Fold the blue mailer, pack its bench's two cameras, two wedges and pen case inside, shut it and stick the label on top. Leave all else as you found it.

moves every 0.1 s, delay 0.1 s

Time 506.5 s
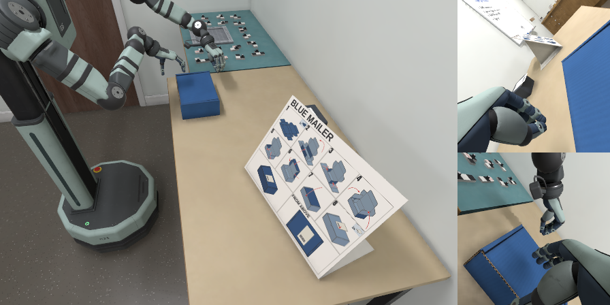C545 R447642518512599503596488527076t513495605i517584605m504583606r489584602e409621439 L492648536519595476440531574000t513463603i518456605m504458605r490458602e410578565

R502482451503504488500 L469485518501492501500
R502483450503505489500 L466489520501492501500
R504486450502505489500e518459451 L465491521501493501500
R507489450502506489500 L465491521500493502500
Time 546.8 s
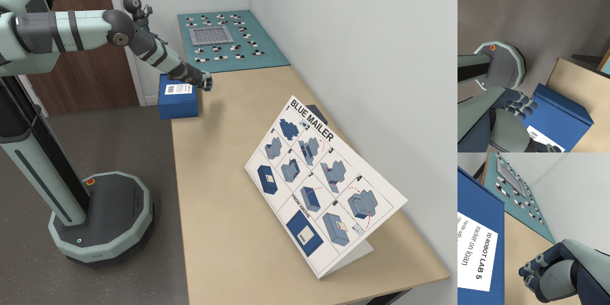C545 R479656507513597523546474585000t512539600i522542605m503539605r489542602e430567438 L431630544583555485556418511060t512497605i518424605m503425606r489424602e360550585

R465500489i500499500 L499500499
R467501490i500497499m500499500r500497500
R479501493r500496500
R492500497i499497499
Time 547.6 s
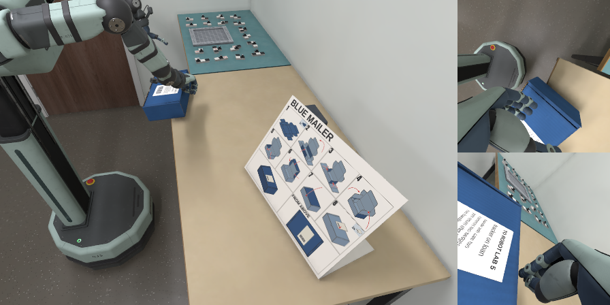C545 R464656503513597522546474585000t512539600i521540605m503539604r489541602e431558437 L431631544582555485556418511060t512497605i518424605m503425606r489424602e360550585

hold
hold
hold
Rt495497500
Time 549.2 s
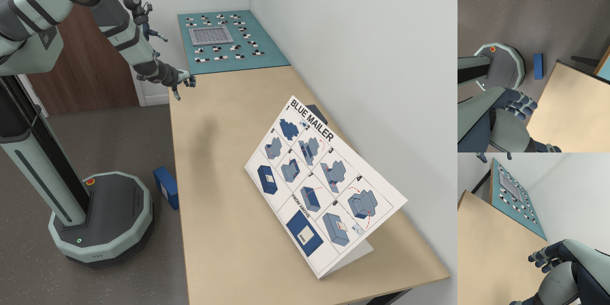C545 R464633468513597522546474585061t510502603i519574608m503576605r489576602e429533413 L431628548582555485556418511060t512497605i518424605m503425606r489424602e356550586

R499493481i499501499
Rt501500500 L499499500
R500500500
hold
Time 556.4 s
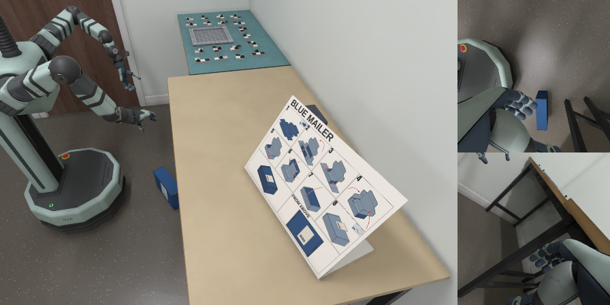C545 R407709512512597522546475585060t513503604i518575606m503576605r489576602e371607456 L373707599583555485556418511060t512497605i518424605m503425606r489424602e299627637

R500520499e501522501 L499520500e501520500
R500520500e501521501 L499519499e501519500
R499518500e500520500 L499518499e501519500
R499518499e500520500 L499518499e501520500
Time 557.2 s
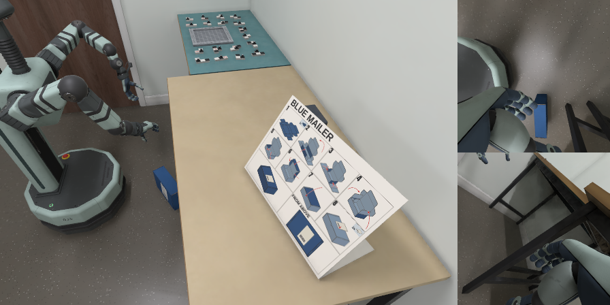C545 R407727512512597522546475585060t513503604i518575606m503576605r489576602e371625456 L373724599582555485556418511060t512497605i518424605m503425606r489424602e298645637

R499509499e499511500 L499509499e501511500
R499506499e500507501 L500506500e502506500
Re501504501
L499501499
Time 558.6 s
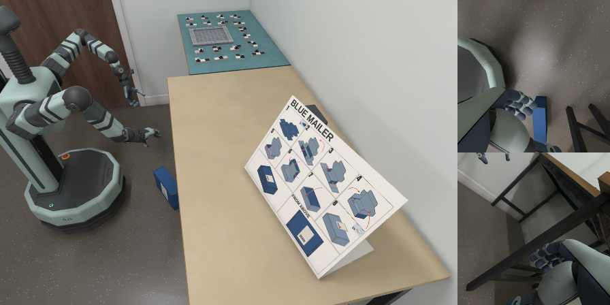C545 R406737512512597522546475585060t513503604i518575606m503576605r489576602e370637456 L373735599583555485556418511060t512497605i518424605m503425606r489424602e298657637

R500522499e501523500 L499521499e501521500
R499521499e501522500 L499520500e501521500
R499519500e500520500 L499518500e501520500
R500519500e500521500 L500519500e501519500
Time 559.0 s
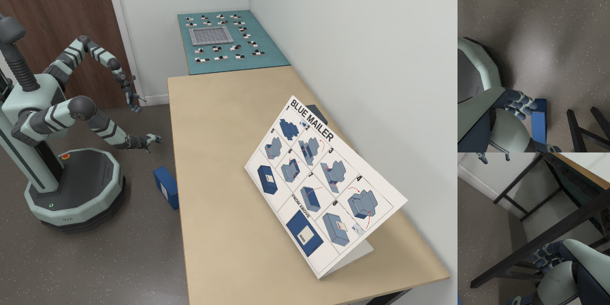C545 R407748512512597522546474585060t513503604i518575606m503576605r489576602e371647456 L373745599582555485556418511060t512497605i518424605m503425606r489424602e299667637

R500520499e500522500 L500520499e502520500
R500521499e501522501 L500520499e502521500
R499519500e501521501 L499519500e501520500
R499518500e500519500 L499518500e501519500
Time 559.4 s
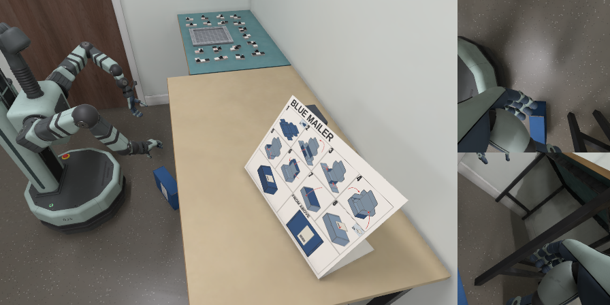C545 R407757512512597522546474585060t513503604i518575606m503576605r489576602e371656456 L373754599582555485556418511060t512497605i518424605m503425606r489424602e299676637

R500517499e500519500 L499517499e501519500
R500519499e501520500 L500518499e501519500
R499518500e501520501 L500519500e502518499
R499517500e500519500 L500518500e501518499
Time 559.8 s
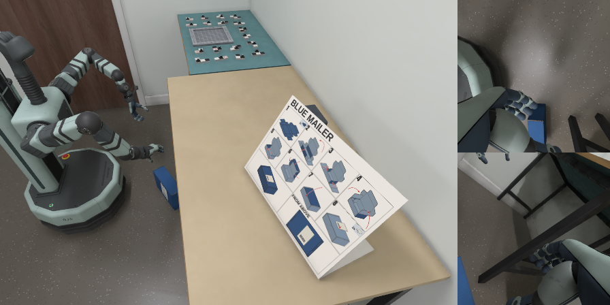C545 R407766512512597522546475585060t513503604i518575606m503576605r489576602e371666456 L373764599583554485556418511060t512497605i518424605m503425606r489424602e299686637

R500517500e500519500 L499517499e500519500
R500519499e500520500 L499517499e501519500
R499519499e500521501 L500519500e501519500
R499520500e500521501 L500520500e501520500
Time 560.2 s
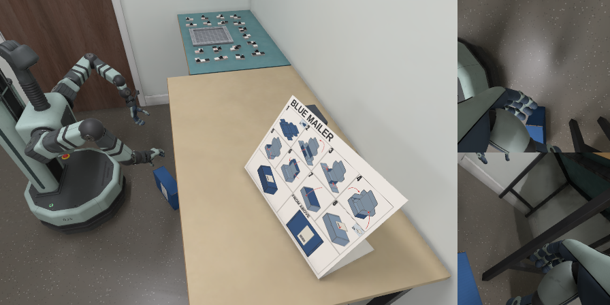C545 R407773512512597522546474585060t513503604i518575606m503576605r489576602e371673456 L373771599583555485556418511060t512497605i518424605m503425606r489424602e299692637

R500521500e501522500 L499520500e501521500
R500519499e501521500 L499519500e501520500
R500516499e500518500 L500516499e501518500
R499513500e498515500 L500512499e500516500
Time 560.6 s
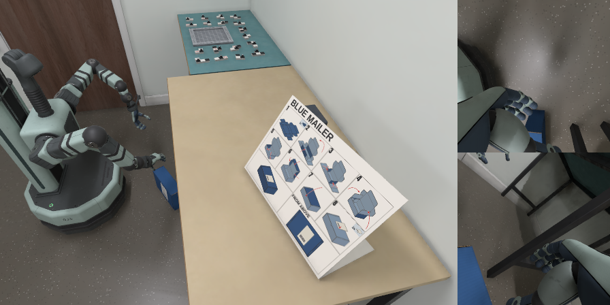C545 R407782512512597522546475585060t513503604i518575606m503576605r489576602e371682456 L373780599582555485556418511060t512497605i518424605m503425606r489424602e299701637

R499508500e498511500 L499508500e499512500
hold
hold
L500500499
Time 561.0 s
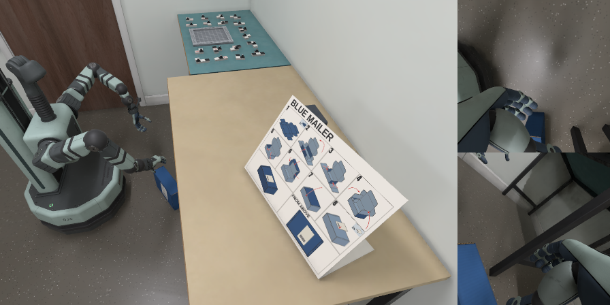C545 R407786512512597522546474585060t513503604i518575606m503576605r489576602e370686456 L373784599582555485556418511060t512497605i518424605m503425606r489424602e298707637

hold
hold
hold
Rt500496500i500506498m500502500r500501500
Rt500484498i500518495m500512498r500507499
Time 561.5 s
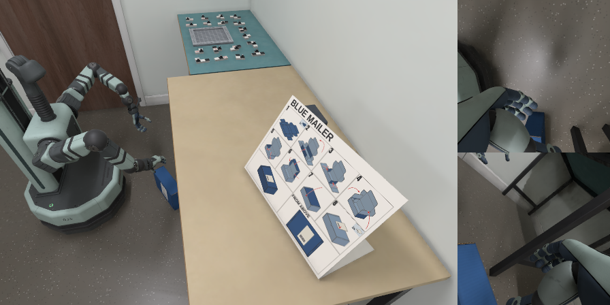C545 R406786512512597522546474585060t513503604i518576606m503576605r489576602e370686456 L373784599583555485556418511060t512497605i518424605m503425606r489424602e298706637

Rt498474492i500528488m500524492r500517496
Rt498473487i500527486m500526489r500528490
Rt500480486i500518488m500523488r500527487
Ri500509494m500514492
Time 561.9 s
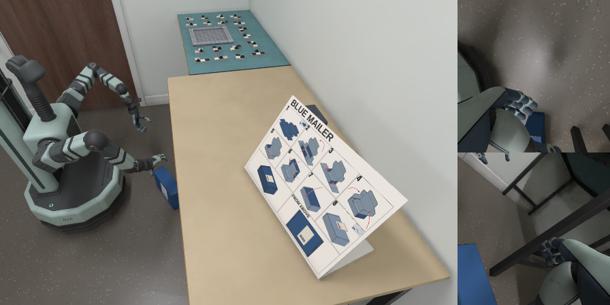C545 R406786512512597522546474585081t511477596i518604594m503600597r489598596e370686456 L373784599582555485556418511060t512497605i518424605m503425606r489424602e298706637

R500500500r500509494
Rt501498498
R500502501500501500500
R502510505497506502500
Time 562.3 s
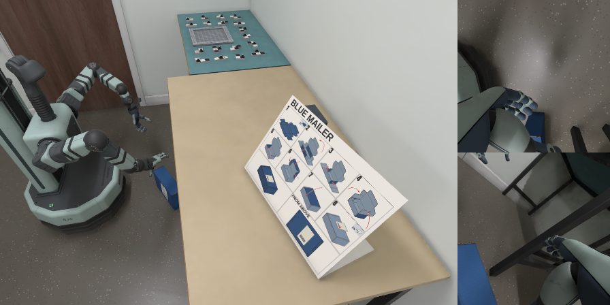C545 R407786512512597522546474585081t512469589i518610590m503611591r489611588e370686456 L373784599582555485556418511060t512497605i518424605m503425606r489424602e298706637

R504519510495511504500
R505524513494514505500
R505525514493515505500
R505524514493514505500
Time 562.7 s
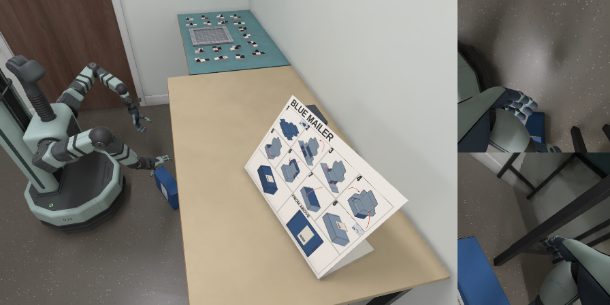C545 R408797517508599512563486576081t513469589i518610590m503611591r489611588e372690468 L373784599582555485556418511060t512497605i518424605m503425606r489424602e298706637

R505523513494514505500
R505524513494514505500
R505522512494513504500
R503513508496508502500
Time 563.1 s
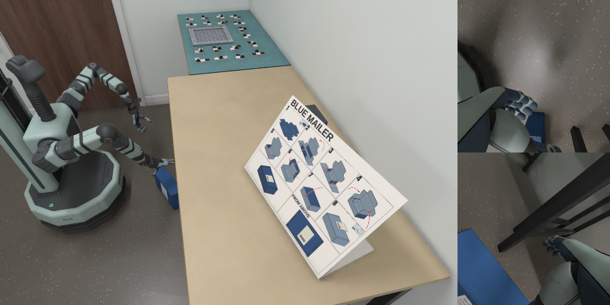C545 R411807523501600501578498562081t513469589i518610590m503611591r489611588e372697480 L373784599582555485556418511060t512497605i518424605m503425606r489424602e298706637

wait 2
R500499499500500500500
hold
R500501500t500502502i500498502m500498502r500497502
R499511501t500505505i500494505m500494505r500494505
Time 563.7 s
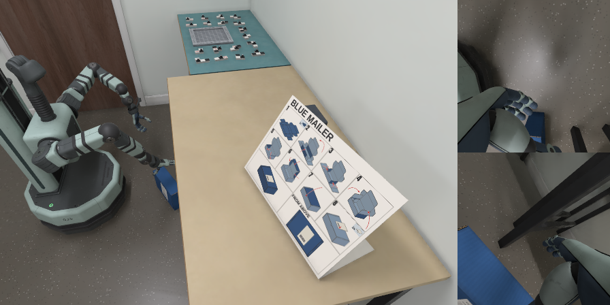C545 R411808523500600500580500560081t513469589i518610590m503611591r489611588e372698482 L373784599583555485556418511060t512497605i518424605m503425606r489424602e298706637

R498521502t500508507m500493505
R498526503t500509507i500493505m500494504r500495504
R498526504500501500500t500505504i500494504m500494504r500494504
R498525504t500499499
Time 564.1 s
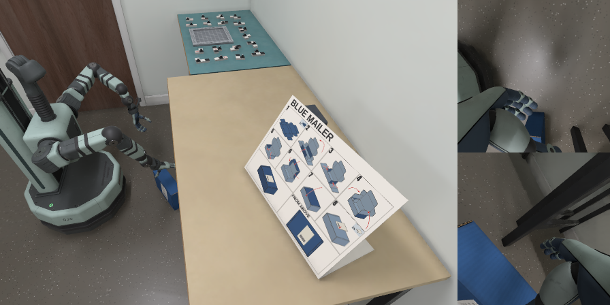C545 R410816524500600500580500560081t513476595i518604595m503604596r489605593e373705483 L373784599582555485556418511060t512497605i518424605m503425606r489424602e298706637

R498524503t500498498
R499522502t500501500i500499501
R499518500t500503502
R500516500t500504502i500497502m500498501
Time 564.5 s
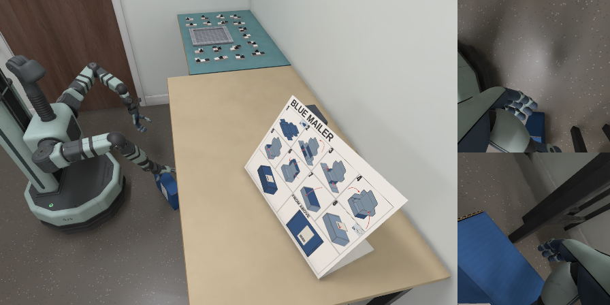C545 R410828526500600500581500559081t513477596i518600598m503600599r489601596e374717486 L373784599582555485556418511060t512497605i518424605m503425606r489424602e298706637

R500516500t500499500i500499500m500500501
R499516500t500500501
R499514500i500501499
R500509500m500500499
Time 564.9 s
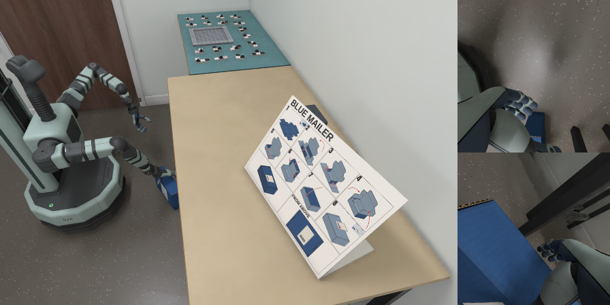C545 R410835525500600499581500559081t513478597i518598599m503600600r489600596e374722486 L373784599582555485556418511060t512497605i518424605m503425606r489424602e298706637

Rt500501500
hold
Rt500502500m500498501r500498501
Rt500505502i500497502m500496503r500495503
Rm500496503
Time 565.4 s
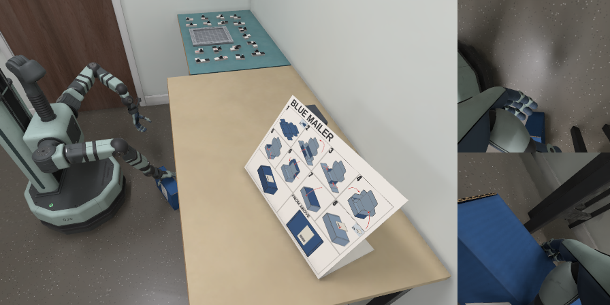C545 R410837525500600500581500559081t513480598i518599598m503599599r489600596e374725486 L373784599583555485556418511060t512497605i518424605m503425606r489424602e298706637

Ri500497503m500496503r500496503
Ri500496502m500495503r500496503
Rt500501501i500495503m500495503r500495503
Ri500493503m500494502r500494502
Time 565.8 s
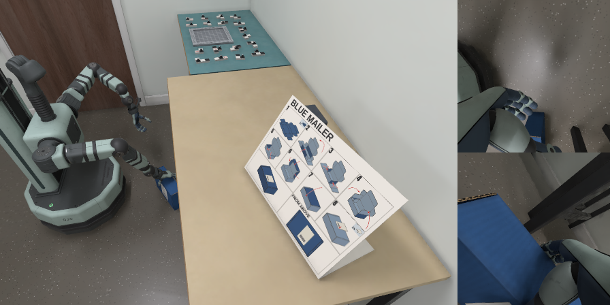C545 R410837525500600500581500559081t513484600i518595601m503594603r489595600e374725486 L373784599583555485556418511060t512497605i518424605m503425606r489424602e298706637

Rt500502501m500494501r500494501
Rt500503502i500496502m500495500r500495501
Rt500504502m500495500r500495500
Ri500498501m500494500r500494500
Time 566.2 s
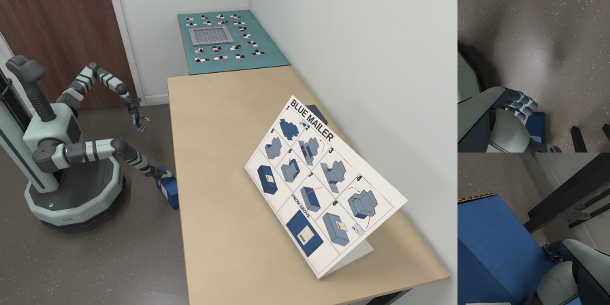C545 R410837525500600500581500559081t513486601i518589604m503587605r489588602e374725486 L373784599583555485556418511060t512497605i518424605m503425606r489424602e298706637

Rt500500499i500501499m500494500
Rm500494500r500495500
Rm500495500r500494500
Rt500508502i500497501m500498500r500499500
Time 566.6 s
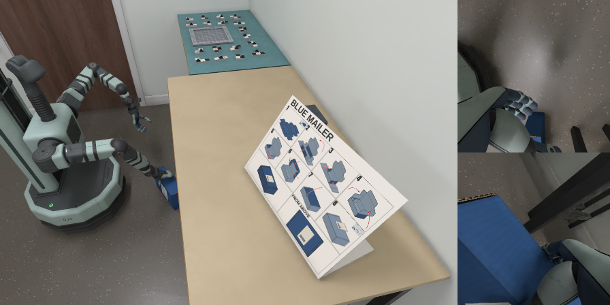C545 R410837525500600500581500559081t513486601i518590604m504581605r489582602e374725486 L373784599583555485556418511060t512497605i518424605m503425606r489424602e298706637

Rt500523505i500488504m500494500r500499500
Rt501537504i499480505m500490500r500501500
Rt501536501i499480503m500486499r500494501
Rt502536501i499479503m500484499r500490501
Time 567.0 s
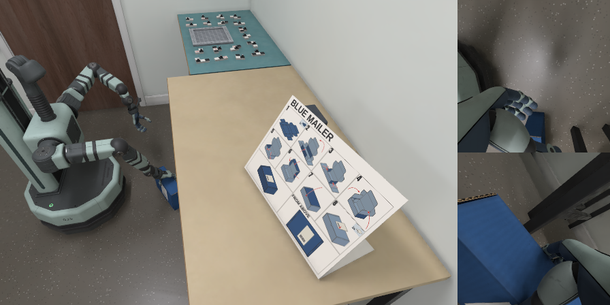C545 R410837525500600500581500559078t512492603i518586605m504580605r489581602e374725486 L373784599583555485556418511060t512497605i518424605m503425606r489424602e298706637

Rt502536501
Ri500482503
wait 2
R499495499
R499489499
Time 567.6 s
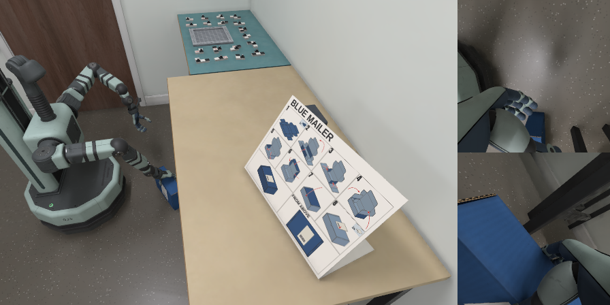C545 R410837525500600500580500560078t513492603i518586605m503579605r489580602e374725486 L373784599582555485556418511060t512497605i518424605m503425606r489424602e298706637

R500484499
R498483498t499537501i499479503m501486498
R497483498
R497484498
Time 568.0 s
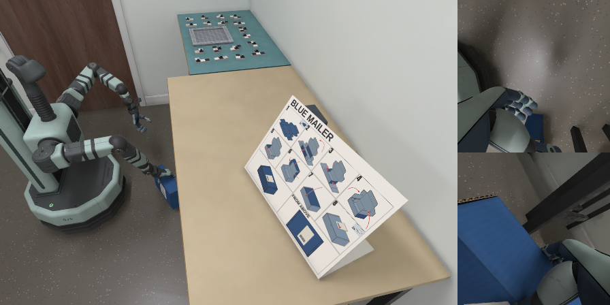C545 R409831525500600500581500559078t514492603i517585605m503579606r489579602e374719486 L373784599582555485556418511060t512497605i518424605m503425606r489424602e298706637

R498490498
hold
Rt498536502i500481503r501492500
hold
